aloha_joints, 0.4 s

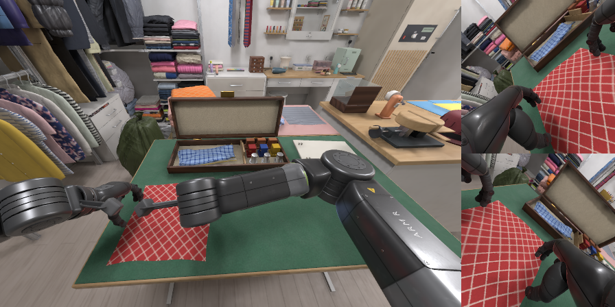R joints 94 9 -86 116 49 -100 95, 421 66 845, -1 -1 -100, 99 11 -1, 63, tips 14 8 125, 24 86 126, 7 86 126, -10 40 66, -22 39 60. L joints 93 79 -84 136 58 -67 56, 426 277 846, 0 0 -100, -99 10 0, 63, tips 15 -7 124, 24 -86 125, 7 -86 125, -10 -40 66, -22 -39 59. Torso joints 178. Base. Head -3 30. Camera 169 -2 1269, 77 -5 -64, -5 -100 1
[1.615, 1.387, -1.464, 2.368, 1.016, -1.177, 0.982, 0.66, 0.015, -0.007, 0.124, 0.024, -0.086, 0.125, 0.007, -0.086, 0.125, -0.010, -0.040, 0.066, -0.022, -0.039, 0.059, 1.635, 0.160, -1.503, 2.018, 0.859, -1.752, 1.652, 0.66, 0.014, 0.008, 0.125, 0.024, 0.086, 0.126, 0.007, 0.086, 0.126, -0.010, 0.040, 0.066, -0.022, 0.039, 0.060, 0.178, 0.000, 0.000, 0.000, -0.051, 0.524]

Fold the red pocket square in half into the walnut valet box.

[1.586, 1.386, -1.478, 2.366, 0.978, -1.155, 0.994, 0.66, 0.015, -0.007, 0.124, 0.024, -0.086, 0.125, 0.007, -0.086, 0.125, -0.010, -0.040, 0.065, -0.021, -0.039, 0.059, 1.612, 0.162, -1.524, 2.018, 0.831, -1.740, 1.658, 0.66, 0.015, 0.008, 0.125, 0.024, 0.086, 0.126, 0.006, 0.086, 0.126, -0.010, 0.040, 0.066, -0.021, 0.040, 0.059, 0.178, 0.000, 0.000, 0.000, -0.050, 0.524]
